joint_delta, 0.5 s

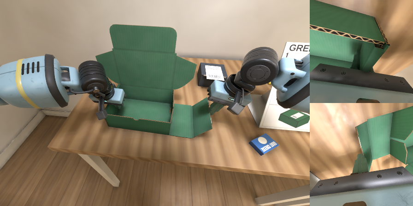R joints 110 51 -80 112 86 -81 69, 501 -200 927, 13 20 -97, 15 96 22, 0. L joints 117 39 -99 104 -109 72 -119, 561 167 880, 32 -4 -95, 15 99 1, 9. Torso joints 397. Base. Head 1 47. Camera 196 1 1301, 68 1 -74, 1 -100 0

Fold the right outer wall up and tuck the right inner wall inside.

R396567499565345754560500 L496500498502484488504491 T499 B500500500 E501500
